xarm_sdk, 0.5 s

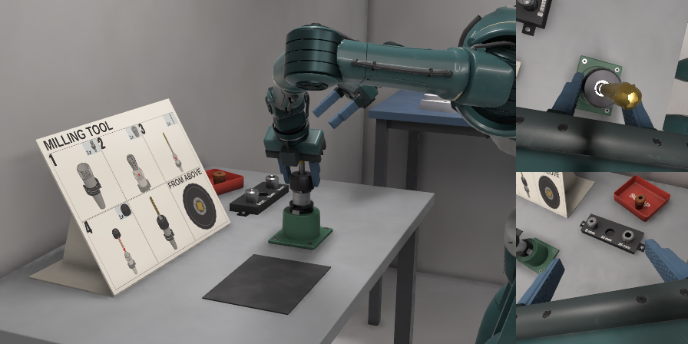R 481 -245 200, 63 44 -64, 58 -82 0, 110. L 450 26 129, 0 -50 -87, -100 0 0, 49. Base. Camera -47 1546 599, 35 -90 -28, -93 -36 0
right.set_servo_cartesian([481.1, -244.6, 199.9, 179.7, -49.9, 35.5])
right.set_gripper_position(850)
left.set_servo_cartesian([450.1, 26.2, 128.8, -180.0, -30.0, -89.9])
left.set_gripper_position(382)
base.move(0.0, 0.0, 0.0)

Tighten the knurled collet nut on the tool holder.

right.set_servo_cartesian([481.2, -244.3, 199.7, 179.7, -49.8, 35.5])
left.set_servo_cartesian([450.1, 27.2, 125.7, -180.0, -29.7, -138.3])
left.set_gripper_position(295)
